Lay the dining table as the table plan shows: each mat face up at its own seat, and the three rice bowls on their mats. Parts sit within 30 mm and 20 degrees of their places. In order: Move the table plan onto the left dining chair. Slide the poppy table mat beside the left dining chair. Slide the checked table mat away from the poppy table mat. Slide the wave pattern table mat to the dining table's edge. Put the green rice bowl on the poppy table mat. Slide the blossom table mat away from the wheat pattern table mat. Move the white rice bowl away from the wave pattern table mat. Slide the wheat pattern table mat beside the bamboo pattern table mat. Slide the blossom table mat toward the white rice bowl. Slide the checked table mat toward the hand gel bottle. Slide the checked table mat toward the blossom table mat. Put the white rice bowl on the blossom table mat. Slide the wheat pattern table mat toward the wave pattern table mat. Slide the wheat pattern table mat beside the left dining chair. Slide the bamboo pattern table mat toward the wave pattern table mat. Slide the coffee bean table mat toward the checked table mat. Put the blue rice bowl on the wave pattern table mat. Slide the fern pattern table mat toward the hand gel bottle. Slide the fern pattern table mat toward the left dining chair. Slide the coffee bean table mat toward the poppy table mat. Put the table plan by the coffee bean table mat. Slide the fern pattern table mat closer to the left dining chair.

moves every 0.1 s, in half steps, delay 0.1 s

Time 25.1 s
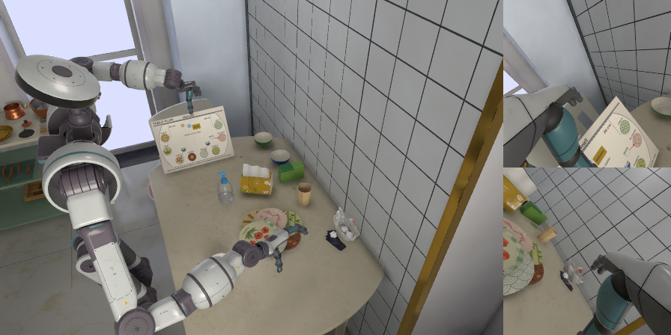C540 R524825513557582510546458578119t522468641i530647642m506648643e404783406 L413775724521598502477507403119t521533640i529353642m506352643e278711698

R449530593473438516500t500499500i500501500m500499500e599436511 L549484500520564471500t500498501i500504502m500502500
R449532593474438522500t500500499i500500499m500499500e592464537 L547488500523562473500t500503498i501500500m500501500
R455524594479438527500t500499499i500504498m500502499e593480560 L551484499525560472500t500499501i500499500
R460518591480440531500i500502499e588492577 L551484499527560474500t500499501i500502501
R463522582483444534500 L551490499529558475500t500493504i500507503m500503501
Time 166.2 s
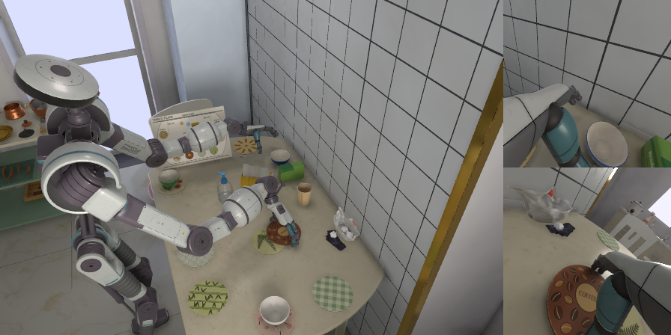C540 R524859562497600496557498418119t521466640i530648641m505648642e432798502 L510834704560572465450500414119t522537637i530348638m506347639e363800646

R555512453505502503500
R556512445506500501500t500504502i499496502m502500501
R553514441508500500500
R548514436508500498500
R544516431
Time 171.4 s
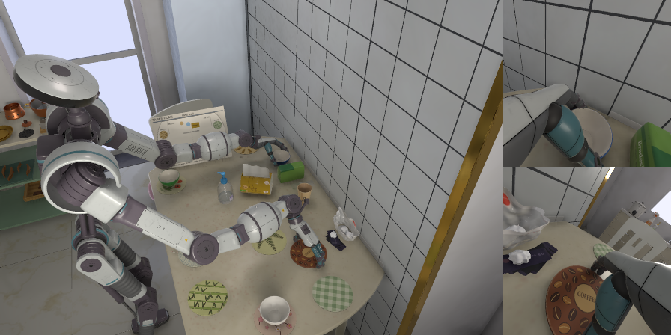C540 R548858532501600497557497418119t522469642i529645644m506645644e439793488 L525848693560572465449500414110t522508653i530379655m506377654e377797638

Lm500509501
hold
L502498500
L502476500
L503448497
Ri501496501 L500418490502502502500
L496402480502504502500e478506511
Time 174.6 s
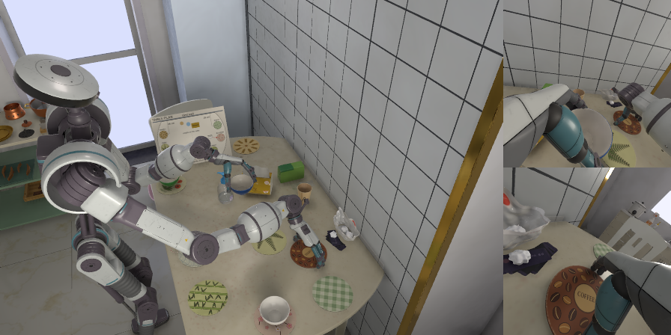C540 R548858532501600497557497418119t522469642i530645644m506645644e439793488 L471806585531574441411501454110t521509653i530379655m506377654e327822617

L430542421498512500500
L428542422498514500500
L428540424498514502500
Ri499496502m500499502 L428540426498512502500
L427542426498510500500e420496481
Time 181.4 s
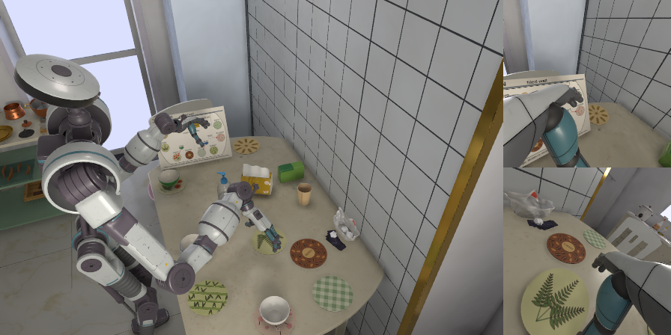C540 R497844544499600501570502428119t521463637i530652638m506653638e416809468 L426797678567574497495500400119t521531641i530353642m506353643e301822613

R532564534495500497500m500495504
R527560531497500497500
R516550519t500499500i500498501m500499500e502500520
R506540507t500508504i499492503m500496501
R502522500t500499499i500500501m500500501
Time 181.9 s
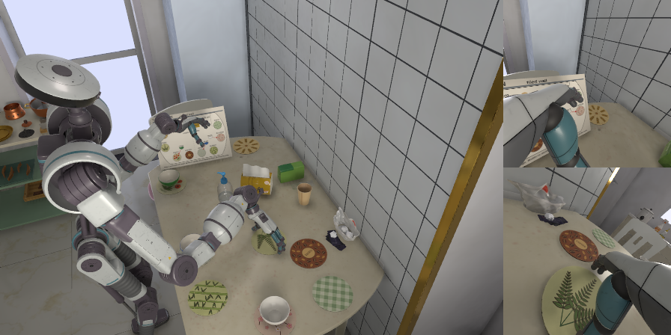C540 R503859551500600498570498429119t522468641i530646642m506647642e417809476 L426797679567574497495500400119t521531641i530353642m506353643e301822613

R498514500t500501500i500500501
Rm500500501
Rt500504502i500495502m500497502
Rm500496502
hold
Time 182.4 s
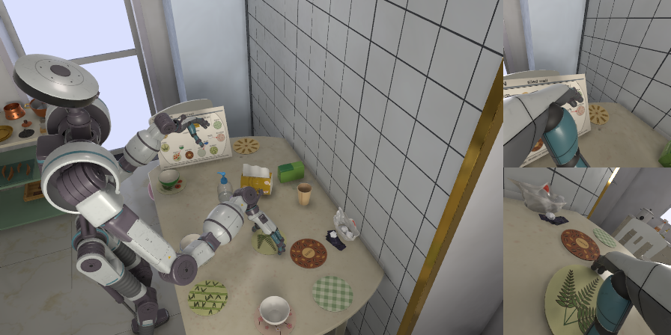C540 R503859551502600498570497429119t521468641i530646643m505648643e417810477 L426797678567574497495500400119t521531641i530353642m506353643e300822612

R496512499500500500500
hold
R492512502500498502500i500497502
R481512506500492502500
R466512514500486502500
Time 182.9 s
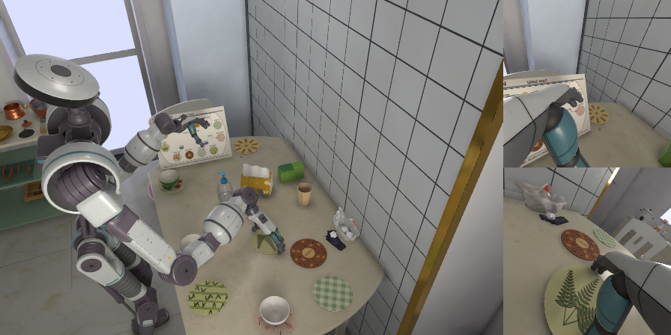C540 R502859551502600498572497430119t523469641i530647643m506648643e416810476 L426797678567574497495500400119t521531641i530353642m506353643e301822612

R442512523500478502500
R423512531501472504500t497503502i500494503m500495503
R406512537499466504500
R398512541499462504500
R394512541501462504500
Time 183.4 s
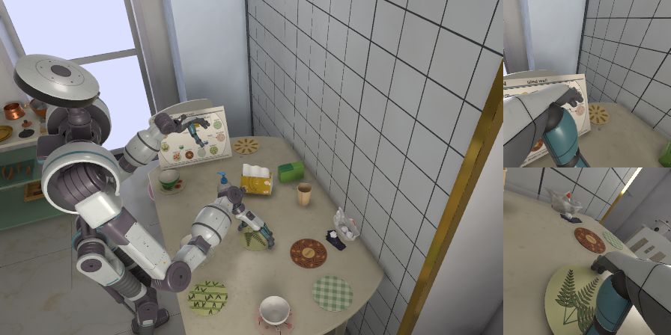C540 R484859559502600498586498450119t521469642i530647643m506649644e409813469 L426797678567574497495500400119t521531641i530353642m506353643e300822612

R392512542501462504500
R392512542501462504500t500502501
R393512544501462504500
R395512545501464504500
R396512549501468504500
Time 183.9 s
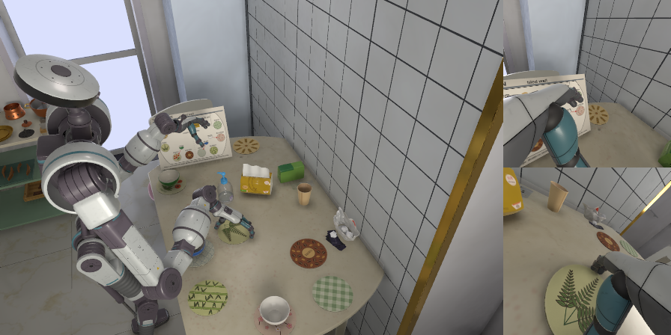C540 R458859569502600498598497479119t520469642i530646643m505649644e401816464 L426797678567574497495500400119t521531641i530353642m506353643e301822612

R397512553501476504500
R397514555501484506500
R400512557501484504500t502503501
R402512558501478504500m501494502
R412512554501474506500
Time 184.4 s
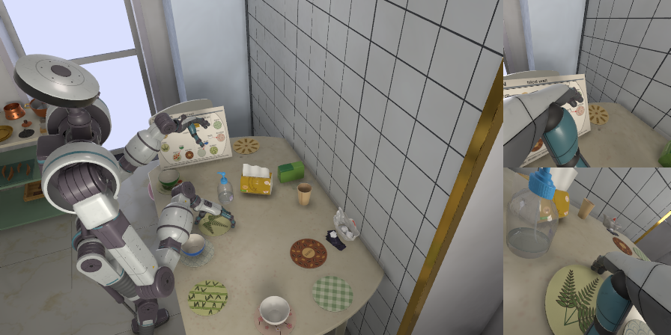C540 R434859583503600498600497497119t520469642i530647643m505649644e393820469 L426797678567574497495500400119t521531641i530353642m506353643e301822612

R422512548501472506500
R437512538499474504500
R449512530499480504500
R467512517501488506500
hold
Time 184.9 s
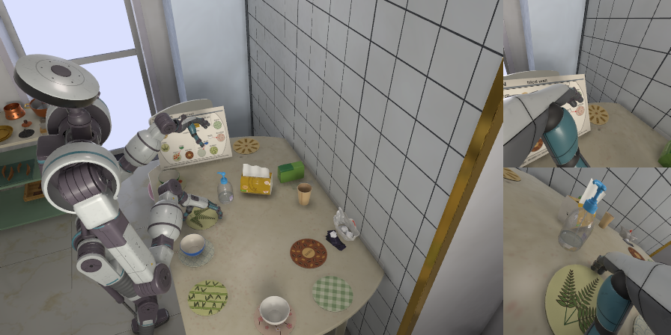C540 R420859591503600499599497514119t520470642i530647643m504648643e390821473 L426797678567574497495500400119t521531641i530353642m506353643e301822613

hold
hold
R496482501t501501501i500497501m501497501e509498502 L505514485499502504500
R503450497501500504500t499500500i499500500m500500501e517496502 L510526469498504511500
R530422485511506495500t499499499i500502498m499503498e520490481 L513534454499506513500
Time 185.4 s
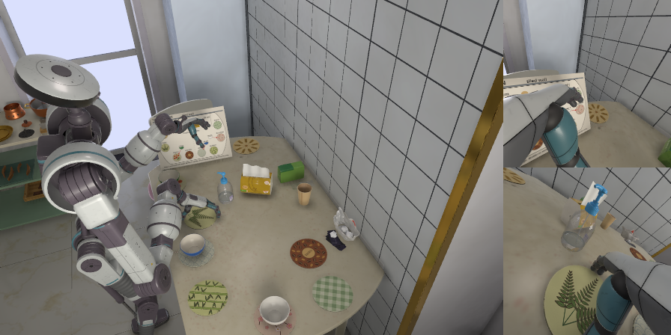C540 R420854591502600500599498515119t521470642i529644644m505646644e392821473 L426800675564576495494499400119t521531641i530353642m506353643e301823612

R556416467522512487500t500494497i500507495m500505496e518486453 L515536448499506515500
R575426451530516479500t501494496i501507494m501506494e512482426 L513542440500506516500
R588440442533520474500m501504496e507480412 L513544436500508518500
R595452440535522472500t501498498e503478411 L510546432500508518500
R599460439532524470500e501476418 L507548431500508518500
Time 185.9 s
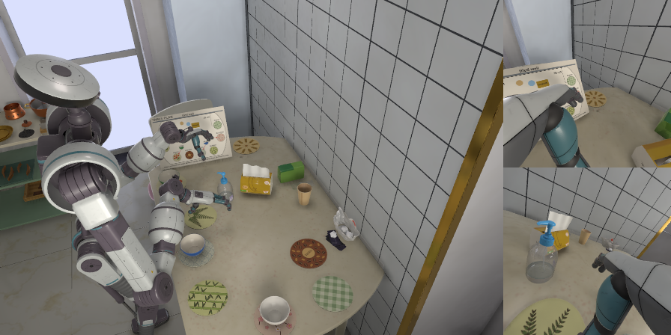C540 R440836581521595523598479497119t521463638i530653637m505653639e395816456 L430810660553585492488498401119t521531641i530353642m506353643e302824608

R601468439529524471500e499478429 L505550429500508518500
R605470438527524472500e502478442 L503546428500508518500e494500501
R605480438521524475500e503482456 L498548427500508520500e492498508
R606486440516526478500e508486470 L494544428502508520500e492496518
R608490442511526485500e513488485 L492542428502510520500e493498508
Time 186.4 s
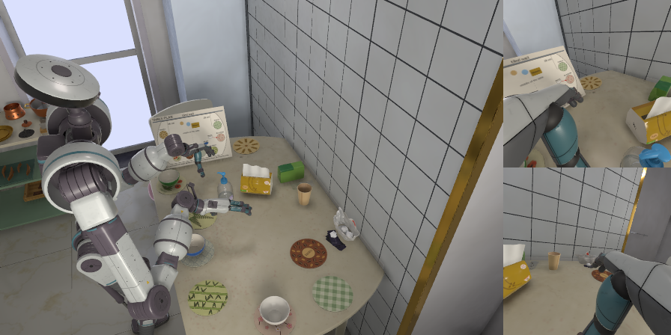C540 R468828566547581535588462471119t521463637i530653637m506653638e397811442 L429822641538592490482497402119t521531641i530353642m506353643e301824607

R608498442507526492500e519490494 L488544427502510520500e494500493
R610504441502526500500e526490505 L484540426502508518500e496502480
R610512441499524506500e533490511 L479540425502508518500
R610518443495524515500e540490522 L478540425504508518500
R611524445493524522500e548490531 L476536427504508518500
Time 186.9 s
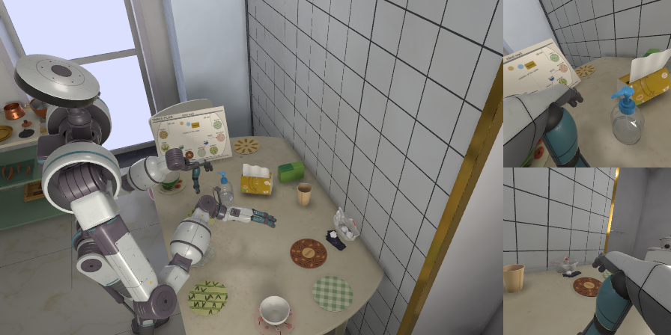C540 R497830551551582525580464452119t521463637i530653637m506653638e404808443 L424833622522597492475497403119t521531641i530353642m506353643e298824603

R611526447490524529500e556488541 L472532428506508517500
R609536447490524537500e562484550 L469534431506510517500
R608536450489524541500e570480560 L469528435505508515500
R604538451487522544500e576474565 L471524441505506515500
R593540455487520544500e575470570 L472524447505506513500
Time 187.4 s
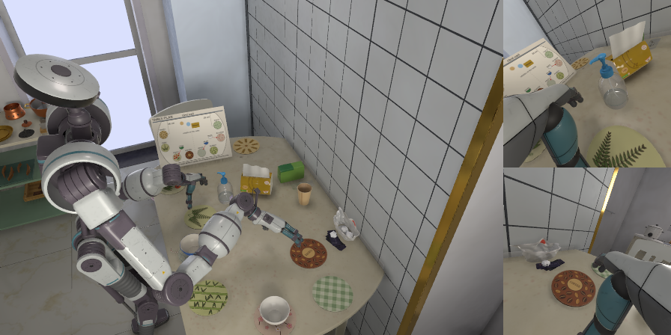C540 R524840537526596509577485438119t521463637i530653637m506653638e420804456 L416841605507600497469499405119t521531641i530353642m506353643e295824597

R586534461489518541500e573466570 L473520453505506511500
R571530468492514537500e564464566 L475516458502506510500
R556528474492512528500e553468554 L476514466502504508500
R533514485495508515500 L487506480
L494504491500502502500
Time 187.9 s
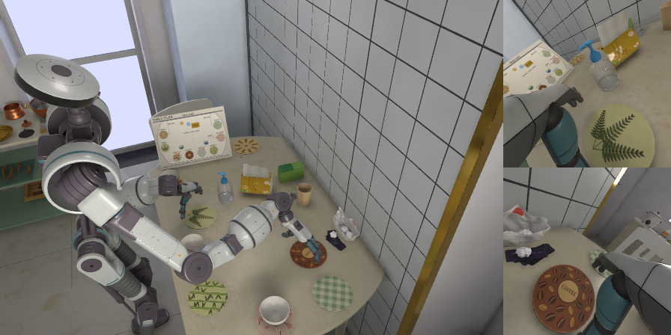C540 R540847529497600500571502429119t521463637i530653637m506653638e435796471 L410844596500600500466500406119t521531641i530353642m506353643e292824594

hold
hold
hold
hold
hold
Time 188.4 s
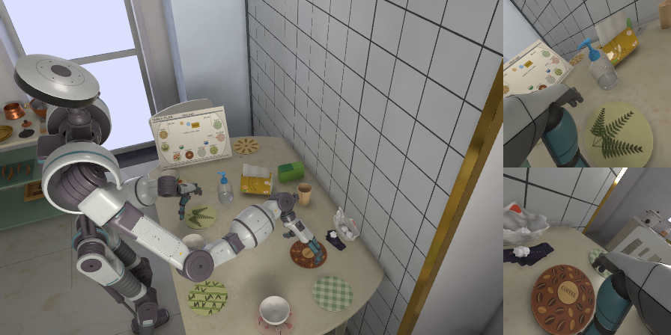C540 R540847529498600500571501429119t521463637i530653637m506653638e435796471 L410844595500600500465500406119t521531641i530353642m506353643e292824594

R502502500
hold
hold
hold
L517518492500500502500
L533534485502500502500
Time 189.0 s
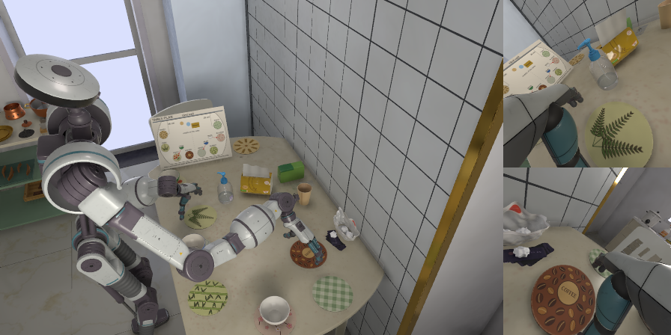C540 R540847529498600500571501429119t521463637i530653637m506653638e435796471 L411845595500600500465500406119t521531641i530353642m506353643e293824593

L544546478
L542548478502500502500
L535546482e528506490
L524542489502500500500e518502496
L511538495e504500499
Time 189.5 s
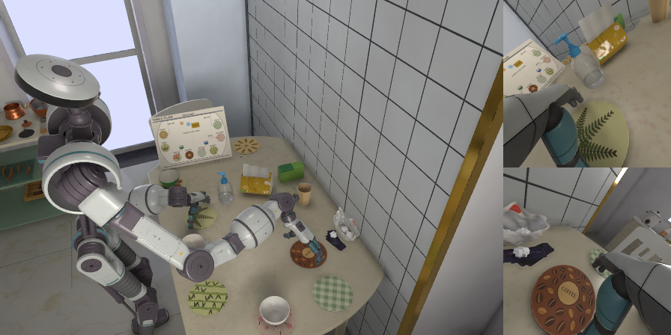C540 R541847528498600500571501429119t521463637i530653637m506653638e435796471 L420857590498600502465501406119t521531641i530353642m506353643e301826590

L504528499e496500501
L498518500
hold
hold
Lt501498501m500500501
L497512503t501495503i500504502m500502501
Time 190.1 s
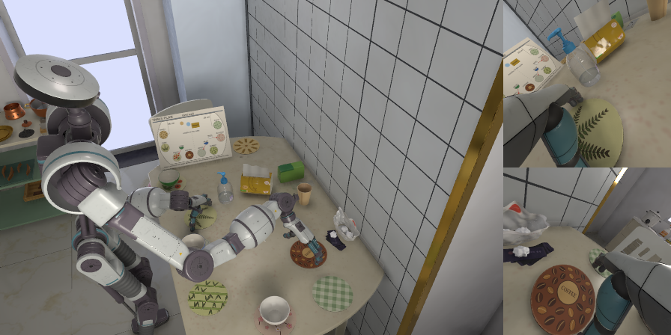C540 R540847528498600500571501429119t521463637i530653637m506653638e435796471 L421860590499600502465502406119t521531641i530352642m506351642e301826590

L497510505
L497510505
L496510509
L491510523
L484510540
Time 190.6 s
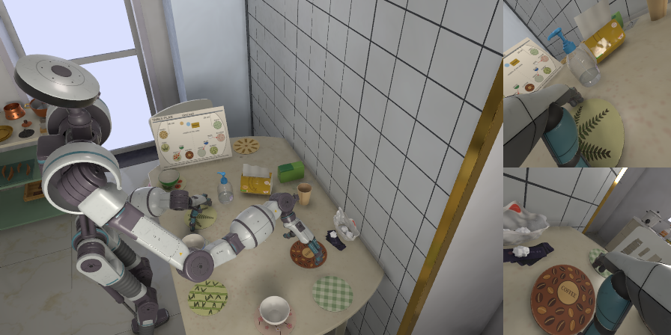C540 R540847528498600500571501429119t521463637i530653637m506653638e435796471 L421859591499600502465502406119t523532641i531354643m506353642e300825591

L477510562498498502500
L470510580
L467508593498502500500
L467508603498506500500
L479508609498512500500
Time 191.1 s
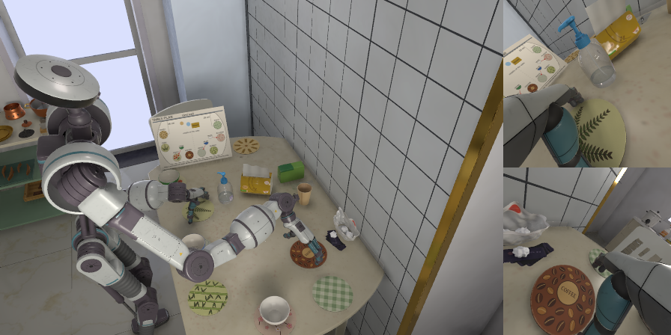C540 R540847528498600500571501429119t521463637i530653637m506653638e435796471 L415859609499600502464502407119t523532641i531354643m507353642e291823602

L493508610498518500500
L512508610498524502500
L524510609498524502500
L534510607498522500500
L536510607496518501500
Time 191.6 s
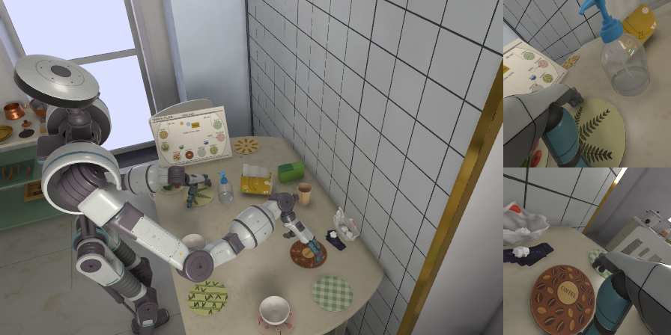C540 R540847528498600500571501429119t521463637i530653637m506653638e435796471 L417859635499600503448502414119t523532641i530354643m506354642e288817623

L538510606496510501500
L538510606498504500500
L541510602
L542510597
L542510589
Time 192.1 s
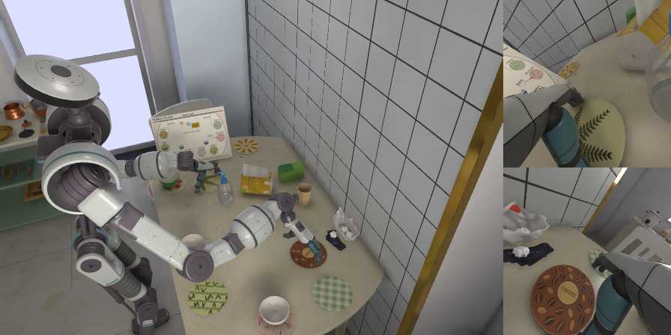C540 R540847528498600500571501429119t521463637i530653637m506653638e435796471 L427859660499600502442502418119t522532641i530354643m506354642e297813636

L539510577
L536510560
L527510547
L517510529
hold
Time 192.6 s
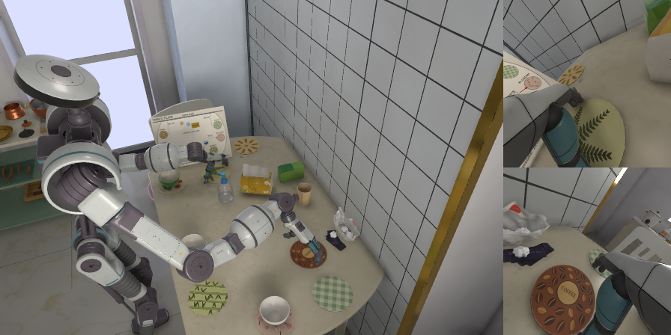C540 R540847528498600500571501429119t521463637i530653637m506653638e435796471 L435859676499600502443502418119t522532641i530354643m506354642e305812642

hold
hold
R519520510500500498500t500504503i500497503m500496503
R534540517497500497500t500505503i500495504m500495504
R537554521497500495500t500505503i500495504m500495504
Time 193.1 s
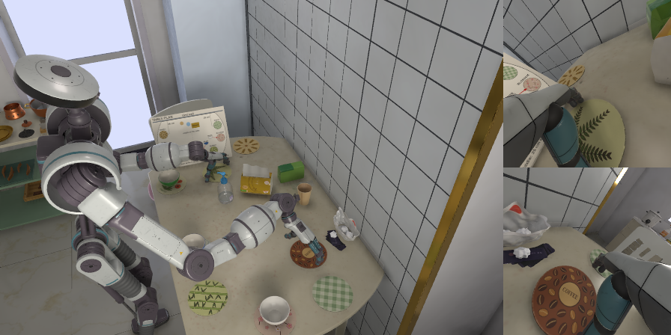C540 R544850530499600499571500429119t521466639i530650640m506650641e436795474 L436859676500600502443502418119t522532641i530354643m506353643e305812642

R528552516
R516546509499500496500t500501501
R507536505t500498499i500498501m500499500
R502524502t500506503i500493503m500496501
Rt501501500i500497501m501499501
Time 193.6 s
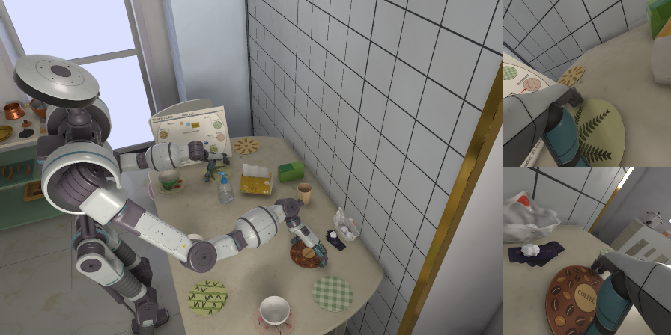C540 R548859532502600498570497429119t521467641i530646642m505648642e437795480 L436859676500600502443502418119t522532641i530354643m506353643e305812642

hold
Rt500502502i500497502m501496503
Rt500501501i500495503m501494503
R500516500
R496516501t500503501m501496502
R495514503i500497502
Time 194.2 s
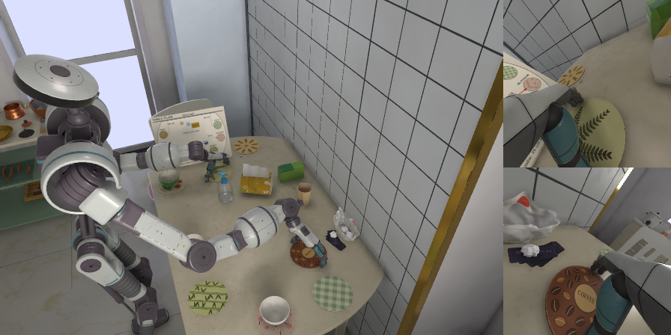C540 R548859532502600498570497429119t521468641i530645643m505648643e437795480 L436859676500600502443502418119t522532642i530354643m506353643e305812642

R493514504
R482514510501494504500i499496502
R467514519501486504500i499495503m500494503
R444512533501476504500
R423512543501470504500
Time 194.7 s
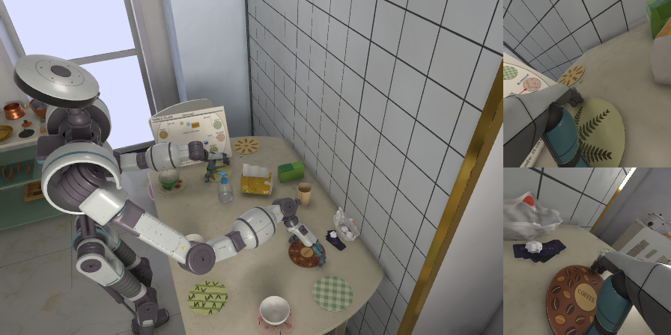C540 R544858534502600498575497433119t522469642i530647643m506648643e433798477 L436859676500600502443502418119t522532642i530354643m506353643e305812642

R407514551501470504500
R399514555501476506500t498502501i501495502m500495502
R396514558501484506500t500504502i500494503
R396516559
R394516560m500494503 Lt501495503
